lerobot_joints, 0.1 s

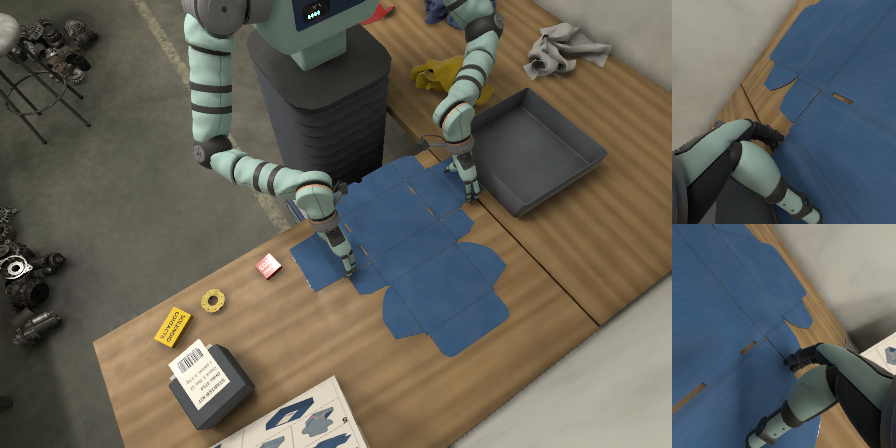R joints 18 32 -23 101 43 -90 57, 471 -251 858, -10 -7 -99, 100 0 -10, 81, tips 13 -10 103, 19 89 104, 3 91 105. L joints 39 31 -54 95 47 -93 87, 476 116 857, -10 7 -99, -100 1 10, 81, tips 13 10 103, 18 -89 104, 4 -90 105. Torso joints 338. Base. Camera 790 -398 1710, -41 19 -89, 53 84 -6
{"right_j1.pos": 18.5, "right_j2.pos": 32.1, "right_j3.pos": -23.4, "right_j4.pos": 100.5, "right_j5.pos": 43.3, "right_j6.pos": -89.7, "right_j7.pos": 56.9, "right_grip.pos": 100, "right_thumb_x.pos": 12.7, "right_thumb_y.pos": -10.3, "right_thumb_z.pos": 103.3, "right_index_x.pos": 18.6, "right_index_y.pos": 88.7, "right_index_z.pos": 104.0, "right_middle_x.pos": 2.8, "right_middle_y.pos": 91.2, "right_middle_z.pos": 104.9, "left_j1.pos": 39.4, "left_j2.pos": 31.1, "left_j3.pos": -54.4, "left_j4.pos": 95.4, "left_j5.pos": 46.5, "left_j6.pos": -92.9, "left_j7.pos": 87.4, "left_grip.pos": 100, "left_thumb_x.pos": 12.7, "left_thumb_y.pos": 10.3, "left_thumb_z.pos": 103.3, "left_index_x.pos": 18.4, "left_index_y.pos": -89.3, "left_index_z.pos": 103.8, "left_middle_x.pos": 3.5, "left_middle_y.pos": -90.0, "left_middle_z.pos": 105.2, "t1.pos": 338.3, "forward.pos": 0.0, "left.pos": 0.0, "turn_left.pos": 0.0}

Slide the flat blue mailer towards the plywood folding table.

{"right_j1.pos": 16.5, "right_j2.pos": 29.7, "right_j3.pos": -24.8, "right_j4.pos": 104.9, "right_j5.pos": 41.9, "right_j6.pos": -94.4, "right_j7.pos": 60.9, "right_grip.pos": 100, "right_thumb_x.pos": 12.6, "right_thumb_y.pos": -10.3, "right_thumb_z.pos": 103.3, "right_index_x.pos": 17.6, "right_index_y.pos": 88.7, "right_index_z.pos": 104.0, "right_middle_x.pos": 3.4, "right_middle_y.pos": 89.6, "right_middle_z.pos": 105.3, "left_j1.pos": 36.4, "left_j2.pos": 35.8, "left_j3.pos": -54.0, "left_j4.pos": 101.2, "left_j5.pos": 47.5, "left_j6.pos": -93.5, "left_j7.pos": 87.7, "left_grip.pos": 100, "left_thumb_x.pos": 12.7, "left_thumb_y.pos": 10.3, "left_thumb_z.pos": 103.3, "left_index_x.pos": 17.8, "left_index_y.pos": -89.0, "left_index_z.pos": 104.3, "left_middle_x.pos": 3.5, "left_middle_y.pos": -89.5, "left_middle_z.pos": 105.3, "t1.pos": 338.0, "forward.pos": 0.0, "left.pos": 0.1, "turn_left.pos": 0.0}
